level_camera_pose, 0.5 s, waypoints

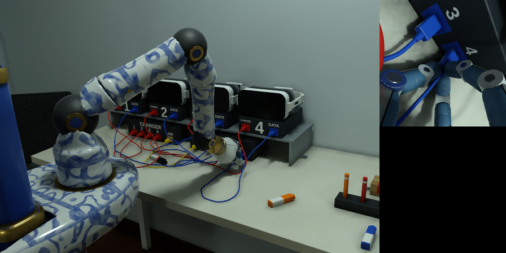R 139 585 1311, 48 57 66, 87 -41 -27, 5, tips 0 -11 147, 9 6 147, -9 5 147. Base. Camera 612, -2 33 94, 100 6 0
R535646578548557566587459473005t500500500i500500500m500500500 B500500500

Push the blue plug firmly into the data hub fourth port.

R535646579548557566587458473000t500512494i485492491m516491490
